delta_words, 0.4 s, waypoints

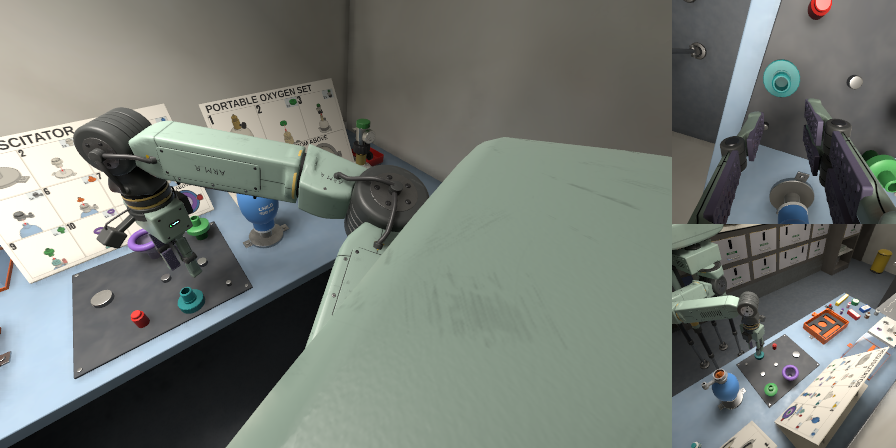R -287 412 350, 0 100 0, -83 0 56, 38. Base. Camera 515, 0 67 74, 100 0 0

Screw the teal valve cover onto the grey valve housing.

R left 12 down 33 near 23 ccw 10
